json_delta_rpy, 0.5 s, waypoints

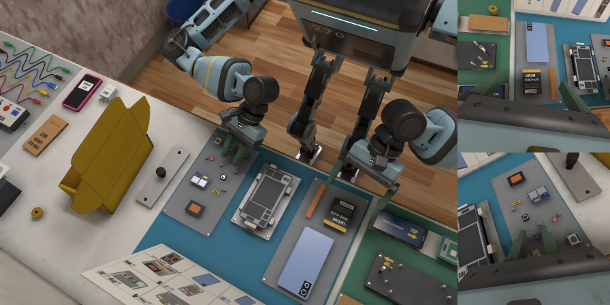R 530 -140 886, 63 -15 -76, -24 -97 0, 30. L 523 189 960, 62 -14 -77, -22 -98 0, 110. Base. Camera 927 204 1836, -37 -33 -87, -50 86 -11

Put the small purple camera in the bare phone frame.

{"right": {"position": {"x": 0.2, "y": -0.1, "z": -7.0}, "rotation": {"roll": 0.3, "pitch": 0.4, "yaw": 1.0}, "grip": 0.19}, "left": {"position": {"x": 0.0, "y": -0.1, "z": 0.3}}, "base": {"forward": 0.0, "left": 0.2, "turn_left": 0.0}}
